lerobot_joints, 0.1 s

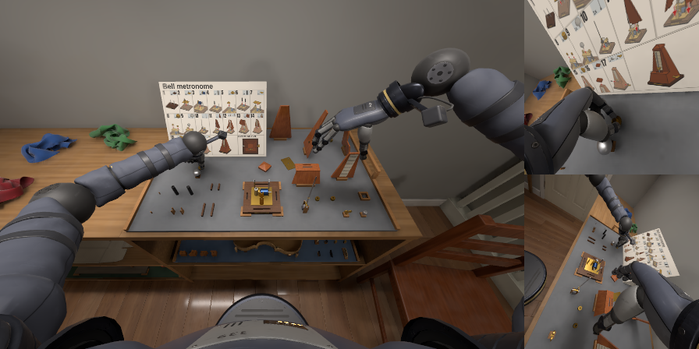R joints 86 62 -72 108 111 -73 -29, 476 -199 1086, 0 0 -100, 25 97 0, 96, tips 15 -12 123, 21 106 124, 4 106 125, -13 107 122, -28 104 102. L joints 63 37 -75 83 31 -81 85, 645 257 855, 0 1 -100, -80 -60 -1, 0, tips 15 -35 124, 16 -58 126, 7 -43 69, -10 -41 61, -21 -40 55. Torso joints 703. Base. Head 0 50. Camera 128 0 1410, 64 0 -77, 0 -100 0
{"right_j1.pos": 86.5, "right_j2.pos": 61.7, "right_j3.pos": -71.5, "right_j4.pos": 107.9, "right_j5.pos": 111.1, "right_j6.pos": -72.6, "right_j7.pos": -29.4, "right_grip.pos": 100, "right_thumb_x.pos": 15.0, "right_thumb_y.pos": -12.1, "right_thumb_z.pos": 123.1, "right_index_x.pos": 21.1, "right_index_y.pos": 105.7, "right_index_z.pos": 124.2, "right_middle_x.pos": 4.0, "right_middle_y.pos": 106.3, "right_middle_z.pos": 125.3, "right_ring_x.pos": -12.5, "right_ring_y.pos": 106.7, "right_ring_z.pos": 121.6, "right_little_x.pos": -28.1, "right_little_y.pos": 104.4, "right_little_z.pos": 102.2, "left_j1.pos": 62.8, "left_j2.pos": 36.7, "left_j3.pos": -75.1, "left_j4.pos": 82.9, "left_j5.pos": 31.4, "left_j6.pos": -81.4, "left_j7.pos": 85.4, "left_grip.pos": 0, "left_thumb_x.pos": 14.7, "left_thumb_y.pos": -35.1, "left_thumb_z.pos": 124.1, "left_index_x.pos": 15.8, "left_index_y.pos": -57.5, "left_index_z.pos": 125.6, "left_middle_x.pos": 6.5, "left_middle_y.pos": -43.5, "left_middle_z.pos": 68.9, "left_ring_x.pos": -10.0, "left_ring_y.pos": -40.5, "left_ring_z.pos": 60.8, "left_little_x.pos": -20.7, "left_little_y.pos": -40.0, "left_little_z.pos": 54.8, "t1.pos": 703.4, "forward.pos": 0.0, "left.pos": 0.0, "turn_left.pos": 0.0, "pan.pos": 0.1, "tilt.pos": 50.0}

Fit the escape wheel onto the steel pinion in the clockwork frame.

{"right_j1.pos": 86.5, "right_j2.pos": 61.7, "right_j3.pos": -71.5, "right_j4.pos": 107.9, "right_j5.pos": 111.1, "right_j6.pos": -72.6, "right_j7.pos": -29.4, "right_grip.pos": 100, "right_thumb_x.pos": 14.9, "right_thumb_y.pos": -12.0, "right_thumb_z.pos": 123.1, "right_index_x.pos": 21.1, "right_index_y.pos": 105.6, "right_index_z.pos": 124.3, "right_middle_x.pos": 3.9, "right_middle_y.pos": 106.3, "right_middle_z.pos": 125.3, "right_ring_x.pos": -12.6, "right_ring_y.pos": 106.7, "right_ring_z.pos": 121.6, "right_little_x.pos": -28.2, "right_little_y.pos": 104.3, "right_little_z.pos": 102.2, "left_j1.pos": 63.6, "left_j2.pos": 37.1, "left_j3.pos": -74.5, "left_j4.pos": 83.9, "left_j5.pos": 32.1, "left_j6.pos": -82.6, "left_j7.pos": 84.7, "left_grip.pos": 0, "left_thumb_x.pos": 15.8, "left_thumb_y.pos": -47.1, "left_thumb_z.pos": 120.1, "left_index_x.pos": 17.7, "left_index_y.pos": -46.3, "left_index_z.pos": 121.5, "left_middle_x.pos": 6.5, "left_middle_y.pos": -43.4, "left_middle_z.pos": 66.8, "left_ring_x.pos": -10.0, "left_ring_y.pos": -41.0, "left_ring_z.pos": 58.6, "left_little_x.pos": -20.8, "left_little_y.pos": -39.9, "left_little_z.pos": 53.1, "t1.pos": 703.4, "forward.pos": 0.0, "left.pos": 0.0, "turn_left.pos": 0.0, "pan.pos": 0.2, "tilt.pos": 50.0}
